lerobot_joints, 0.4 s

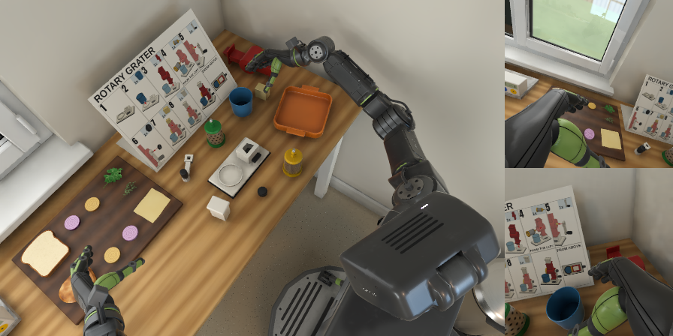R joints 40 55 -11 70 80 -59 29, 612 -453 116, 32 66 -68, 90 -44 0, 92, tips 15 -7 124, 21 100 126, 4 101 125, -12 101 122, -28 100 105. L joints 46 44 -8 115 61 -82 76, 531 218 265, 29 -75 -59, -93 -37 1, 96, tips 15 12 123, 21 -106 124, 4 -106 125, -13 -107 122, -28 -104 102. Torso joints 286. Base. Camera 147 186 1003, 30 -36 -88, -83 -55 -6
{"right_j1.pos": 40.3, "right_j2.pos": 54.5, "right_j3.pos": -11.0, "right_j4.pos": 69.6, "right_j5.pos": 79.6, "right_j6.pos": -58.8, "right_j7.pos": 28.6, "right_grip.pos": 96, "right_thumb_x.pos": 15.2, "right_thumb_y.pos": -6.8, "right_thumb_z.pos": 124.0, "right_index_x.pos": 21.0, "right_index_y.pos": 100.4, "right_index_z.pos": 125.7, "right_middle_x.pos": 4.0, "right_middle_y.pos": 100.5, "right_middle_z.pos": 125.3, "right_ring_x.pos": -12.5, "right_ring_y.pos": 100.9, "right_ring_z.pos": 121.7, "right_little_x.pos": -28.1, "right_little_y.pos": 100.0, "right_little_z.pos": 104.7, "left_j1.pos": 46.5, "left_j2.pos": 44.3, "left_j3.pos": -8.5, "left_j4.pos": 115.2, "left_j5.pos": 60.5, "left_j6.pos": -81.9, "left_j7.pos": 75.8, "left_grip.pos": 100, "left_thumb_x.pos": 15.0, "left_thumb_y.pos": 12.0, "left_thumb_z.pos": 123.1, "left_index_x.pos": 21.1, "left_index_y.pos": -105.7, "left_index_z.pos": 124.2, "left_middle_x.pos": 4.0, "left_middle_y.pos": -106.2, "left_middle_z.pos": 125.3, "left_ring_x.pos": -12.6, "left_ring_y.pos": -106.9, "left_ring_z.pos": 121.5, "left_little_x.pos": -28.2, "left_little_y.pos": -104.4, "left_little_z.pos": 102.2, "t1.pos": 285.9, "forward.pos": 0.0, "left.pos": 0.0, "turn_left.pos": 0.0}

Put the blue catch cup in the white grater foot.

{"right_j1.pos": 40.3, "right_j2.pos": 53.5, "right_j3.pos": -11.6, "right_j4.pos": 69.2, "right_j5.pos": 78.9, "right_j6.pos": -58.2, "right_j7.pos": 28.3, "right_grip.pos": 96, "right_thumb_x.pos": 15.1, "right_thumb_y.pos": -6.9, "right_thumb_z.pos": 123.9, "right_index_x.pos": 21.1, "right_index_y.pos": 100.6, "right_index_z.pos": 125.2, "right_middle_x.pos": 4.0, "right_middle_y.pos": 100.3, "right_middle_z.pos": 125.3, "right_ring_x.pos": -12.5, "right_ring_y.pos": 100.7, "right_ring_z.pos": 121.7, "right_little_x.pos": -28.1, "right_little_y.pos": 100.0, "right_little_z.pos": 104.9, "left_j1.pos": 46.5, "left_j2.pos": 44.3, "left_j3.pos": -8.4, "left_j4.pos": 115.2, "left_j5.pos": 60.6, "left_j6.pos": -81.9, "left_j7.pos": 75.8, "left_grip.pos": 100, "left_thumb_x.pos": 15.0, "left_thumb_y.pos": 11.9, "left_thumb_z.pos": 123.1, "left_index_x.pos": 21.1, "left_index_y.pos": -105.6, "left_index_z.pos": 124.2, "left_middle_x.pos": 4.0, "left_middle_y.pos": -106.2, "left_middle_z.pos": 125.3, "left_ring_x.pos": -12.6, "left_ring_y.pos": -106.9, "left_ring_z.pos": 121.5, "left_little_x.pos": -28.2, "left_little_y.pos": -104.4, "left_little_z.pos": 102.2, "t1.pos": 285.9, "forward.pos": 0.0, "left.pos": 0.0, "turn_left.pos": 0.0}
